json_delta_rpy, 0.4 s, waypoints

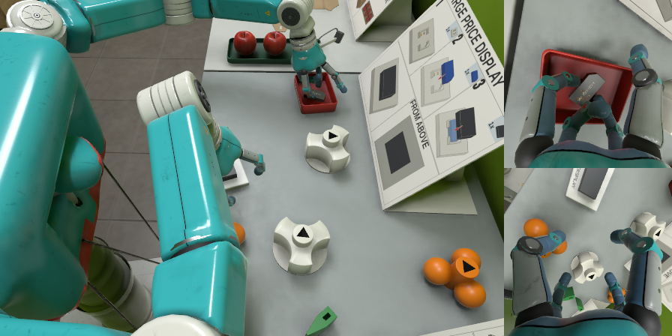R 392 -36 159, 27 19 -94, 95 -18 24, 79, tips 0 -46 123, 47 0 123, 0 46 123, -47 0 123. L 634 291 27, 28 -19 -94, 80 -49 34, 43, tips 0 74 123, 23 0 122, 0 17 79, -21 0 124. Camera 386 -400 667, 7 59 -81, 99 -13 -1

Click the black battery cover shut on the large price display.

{"right": {"position": {"x": -0.1, "y": 0.0, "z": 0.1}, "rotation": {"roll": 0.0, "pitch": 0.0, "yaw": 0.1}, "thumb": {"thumb_x": 0.0, "thumb_y": 0.4, "thumb_z": 0.0}, "index": {"index_x": -0.3, "index_y": 0.0, "index_z": 0.0}, "middle": {"middle_x": 0.0, "middle_y": 0.6, "middle_z": -0.3}, "ring": {"ring_x": 0.3, "ring_y": 0.0, "ring_z": 0.0}}, "left": {"position": {"x": -22.9, "y": -0.3, "z": 63.3}, "rotation": {"roll": 4.8, "pitch": -2.4, "yaw": 0.8}, "thumb": {"thumb_x": 0.0, "thumb_y": -0.6, "thumb_z": 0.0}, "index": {"index_x": 0.0, "index_y": 0.0, "index_z": 1.0}, "middle": {"middle_x": 0.0, "middle_y": 0.1, "middle_z": -0.3}, "ring": {"ring_x": -2.1, "ring_y": 0.0, "ring_z": -0.8}}}
